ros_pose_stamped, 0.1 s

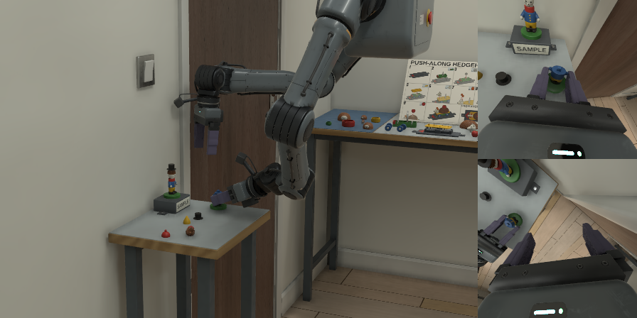R 527 25 149, 5 6 -100, 73 -68 0, 94. L 424 139 33, 89 -20 -42, -21 -98 1, 35. Camera -435 2007 633, 38 -89 -23, -92 -40 0
right_pose: {position: {x: 0.5266, y: 0.0252, z: 0.1493}, orientation: {x: -0.915, y: -0.401, z: -0.035, w: 0.015}}
right_gripper: {position: 0.0940}
left_pose: {position: {x: 0.4243, y: 0.1386, z: 0.0334}, orientation: {x: 0.837, y: -0.088, z: 0.537, w: 0.063}}
left_gripper: {position: 0.0348}

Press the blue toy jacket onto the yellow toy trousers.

right_pose: {position: {x: 0.5269, y: 0.0258, z: 0.1494}, orientation: {x: -0.915, y: -0.401, z: -0.035, w: 0.015}}
left_pose: {position: {x: 0.4238, y: 0.1391, z: 0.0324}, orientation: {x: 0.839, y: -0.070, z: 0.538, w: 0.051}}
left_gripper: {position: 0.0250}
